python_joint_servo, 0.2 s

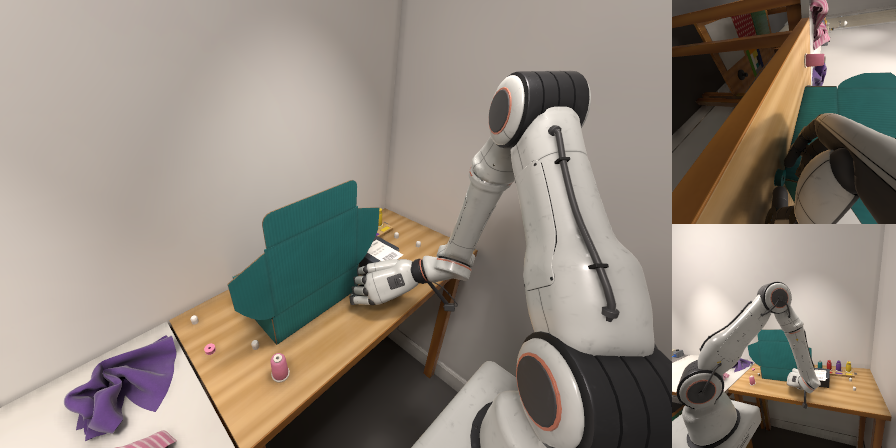R joints 42 43 123 -67 -67 -29, 568 -174 7, 75 -14 -65, 18 98 0, 19, tips 24 38 155, 24 95 156, 9 62 105, -14 57 94, -30 55 84. Torso joints 562. Base. Camera 97 321 675, 66 -54 -53, -64 -77 -1
arm.servo_j([0.731, 0.757, 2.142, -1.162, -1.162, -0.498])
arm.gripper.move(0.019)
arm.move_thumb(0.024, 0.038, 0.155)
arm.move_index(0.024, 0.095, 0.156)
arm.move_middle(0.009, 0.062, 0.105)
arm.move_ring(-0.014, 0.057, 0.094)
arm.move_little(-0.030, 0.055, 0.084)
torso.move(0.562)
base.move(0.000, 0.000, 0.000)

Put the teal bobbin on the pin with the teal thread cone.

arm.servo_j([0.731, 0.771, 2.137, -1.157, -1.162, -0.508])
arm.move_ring(-0.014, 0.058, 0.093)
